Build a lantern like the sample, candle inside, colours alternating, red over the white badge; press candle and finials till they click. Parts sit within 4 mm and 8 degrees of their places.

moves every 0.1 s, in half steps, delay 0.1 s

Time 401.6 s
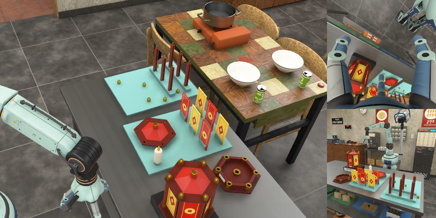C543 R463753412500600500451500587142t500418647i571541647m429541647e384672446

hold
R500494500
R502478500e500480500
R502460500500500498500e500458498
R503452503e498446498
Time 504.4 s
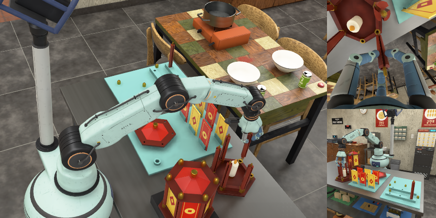C543 R614787524518598510554482582018t500485647i515509646m483509646e522702493

R494506499
R488512498
R492512498
R496510499
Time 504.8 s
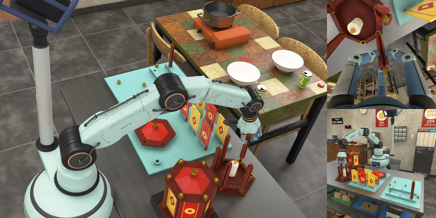C543 R612788523518598510554482582018t500485647i515509646m483509646e522701493

R500512500
R502514500
R504516499500500502500
R504518499499500504500
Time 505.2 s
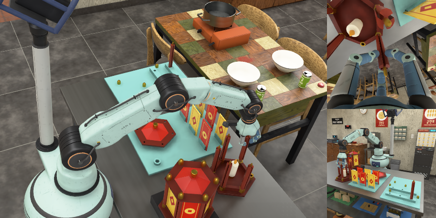C543 R612791523518598510554482582018t500485647i515509646m483509646e522701493

R504520499501500504500
R504518501
R502510500
R500502500
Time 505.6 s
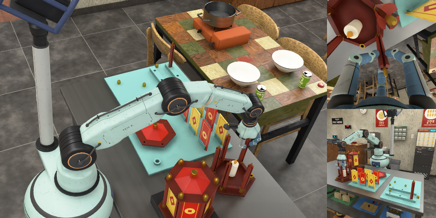C543 R613795523515598510555483582018t500486647i515509646m483509646e524705493

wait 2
Rt500506497i491495496m508496496
R500500500t500502499i497498499m503499499
Rt500499500i501501500m499500500
Rt500497500i503502500m497502500
Rt500495500i504502500m496502500
Rt500491500i506503500m494504500
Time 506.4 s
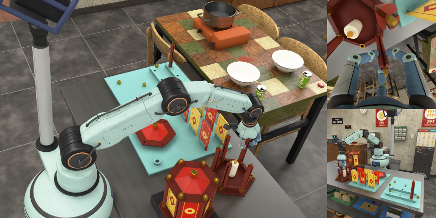C543 R613795523515598510555483582023t500483647i518510647m481511646e524705493

Rt500493500i503502500m497502500
Rt500496500i501501500m501500500
R500496500t500494500i504503500m497502500
R500480500t500493500i506503500m495503501
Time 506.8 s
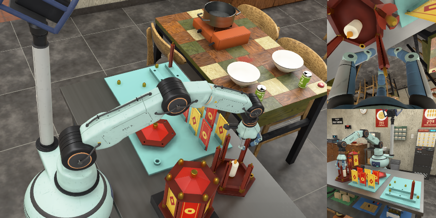C543 R613795523515598510555483582033t500476647i521512647m478513646e524705493

R500458500
R500432500m497502500
R500410502
R499398506
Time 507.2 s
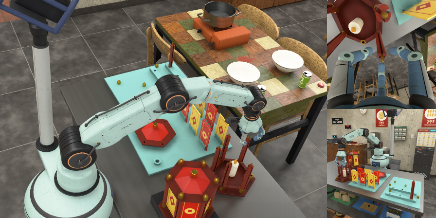C543 R613783523516598510555483582046t500469647i527515647m473516647e523702492

R495404515
R488432538500498500500
R481456563502498498500
R474482584502498498500
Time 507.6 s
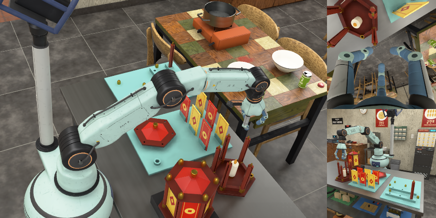C543 R611765529516598511554482582046t500469647i527515647m473516646e520698494

R469502598503498496500
R468514602503498496500
R468514604503498496500
R468514604505496497500
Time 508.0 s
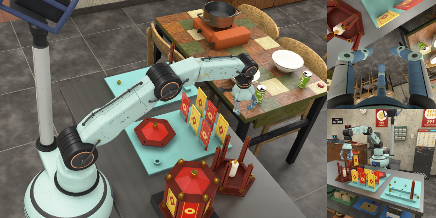C543 R604766551518598513553480583046t500469647i527515647m473516646e516698502

R468512602505496497500
R466514603505498497500
R468514602505498497500
R471512598503498496500
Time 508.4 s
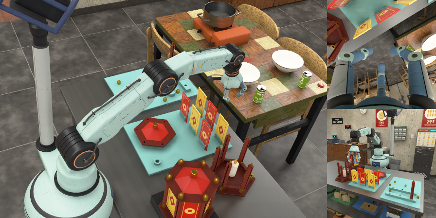C543 R597769574520597516551476583046t500469647i527515647m473516646e513703513

R472512592503498496500
R476510575503498496500
R483506550
R493502523502500498500
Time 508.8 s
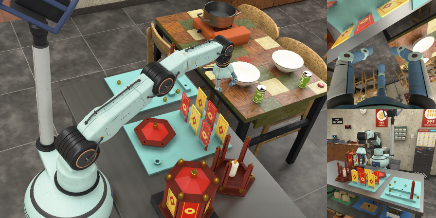C543 R591771592522596517549474583046t500469647i527515647m473516646e511713523

hold
R500500500
hold
hold
B500501500
